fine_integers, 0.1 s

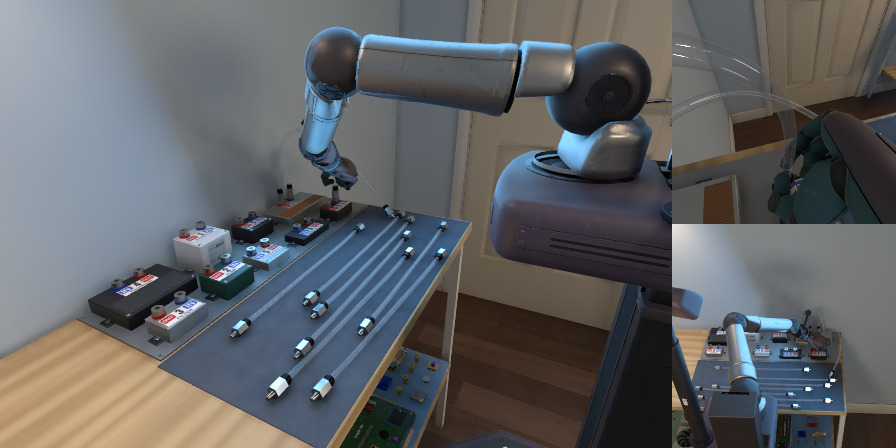R 641 -311 84, 49 -33 -81, -56 -83 0, 0, tips 18 36 106, 19 56 108, 7 44 64, -10 42 57, -22 41 51. Base. Camera 85 650 451, 46 -79 -40, -87 -49 -3
64095,-31093,8355,27027,-8270,8867,0,1824,3574,10573,1858,5621,10765,670,4429,6399,-1008,4234,5681,-2207,4122,5119,0,0,0

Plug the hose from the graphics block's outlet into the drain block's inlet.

64127,-31056,8388,27023,-8272,8868,1253,1722,2524,10771,1710,6840,10761,571,4382,7373,-998,3990,6441,-2147,3965,5794,-2,-4,-1
